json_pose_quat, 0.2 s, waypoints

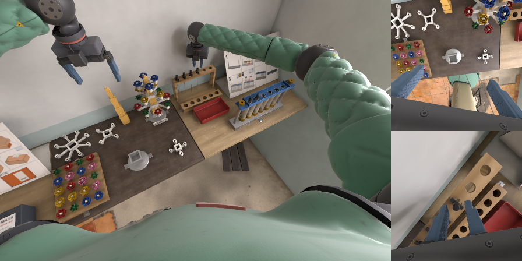R 952 -115 215, 20 -7 -98, -28 -96 1, 28. L 588 253 471, 0 0 -100, 0 -100 0, 110. Base. Camera 135 -5 841, 52 -6 -85, -12 -99 0
{"right": {"position": [0.952, -0.115, 0.215], "rotation": [0.019, 0.985, -0.139, 0.105], "gripper": 0.028}, "left": {"position": [0.588, 0.253, 0.471], "rotation": [0.001, 1.000, 0.000, -0.001], "gripper": 0.110}, "base": [0.000, 0.000, 0.000]}

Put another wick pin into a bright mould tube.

{"right": {"position": [0.952, -0.113, 0.201]}}
